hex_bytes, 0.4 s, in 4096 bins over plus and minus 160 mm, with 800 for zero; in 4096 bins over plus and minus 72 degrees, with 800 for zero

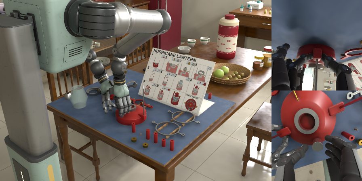R -95 770 1350, 1 100 -1, 51 -1 -86, 45, tips 0 -32 145, 23 30 147, 0 31 147, -23 31 147. L -119 803 1459, 48 77 -42, 66 0 75, 15, tips 0 18 144, 23 -78 145, 0 -14 145, -23 -78 145. Base. Camera 863, -1 44 90, 100 3 0

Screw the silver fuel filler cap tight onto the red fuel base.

7C68178658077FE4A4A34800800800800800800800800800800800800800800800800800800FFB800800800800800800800800800800800800800800800
